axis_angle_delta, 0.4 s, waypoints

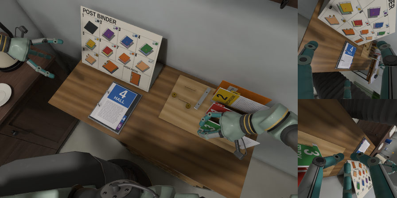R 235 -493 205, 19 59 -78, 42 67 61, 19, tips 0 -17 146, 15 9 147, -15 9 147. L 618 64 234, 2 -71 -71, 42 -64 65, 142, tips 0 82 147, 71 -41 147, -71 -41 147. Base. Camera 99 -289 866, 40 -3 -92, -14 -99 -3

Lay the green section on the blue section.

right position: -1.4 -10.3 0.6; rotation: -0.83 -0.05 0.55 30.6; gripper: 1.9; thumb: 0.0 0.0 0.0; index: 0.1 0.1 0.0; middle: 0.0 0.0 0.0
left position: 0.0 0.0 0.0; rotation: 0.09 0.99 -0.10 0.1
base: 0.0 0.0 0.0
